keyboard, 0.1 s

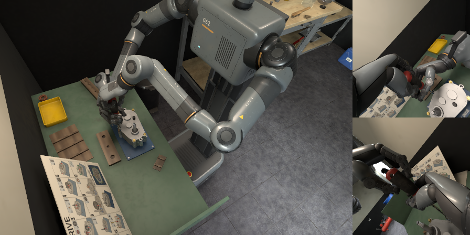R -152 723 496, 84 1 -55, -55 0 -84, 4, tips 17 36 124, 24 57 125, 6 57 125, -14 57 121. L -178 668 510, 0 100 0, 97 0 23, 28, tips 17 -24 123, 26 -69 125, 6 -68 125, -13 -40 67. Base. Camera 1807, 8 82 57, 99 -10 0

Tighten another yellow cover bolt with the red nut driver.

R> x1 L> e10 x1 thumb 0 -2 0 index 0 1 -1
